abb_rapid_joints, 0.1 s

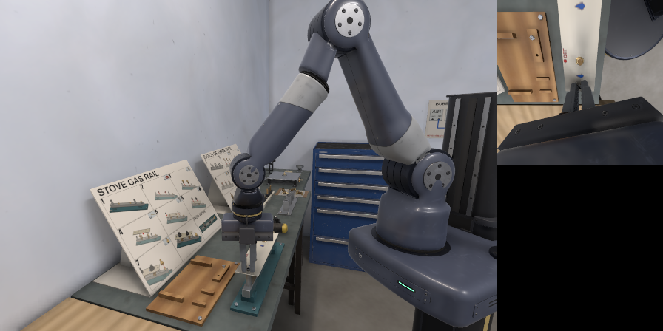R joints 14 40 101 0 39 -81, 447 -98 95, 0 0 -100, -92 40 0, 8. Torso joints 546. Base. Camera 631 390 438, -36 -91 -20, -93 37 -2
MoveAbsJ [14.2,39.9,101.4,-0.2,38.5,-80.5], vmax, fine, tool0;
g_MoveTo 7.8;
Set_torso [546.0];
Set_base [0.0,0.0,0.0];

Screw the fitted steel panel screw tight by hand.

MoveAbsJ [14.3,39.7,101.5,0.3,38.3,-53.7], vmax, fine, tool0;
g_MoveTo 0.0;
Set_base [0.0,-0.2,0.0];
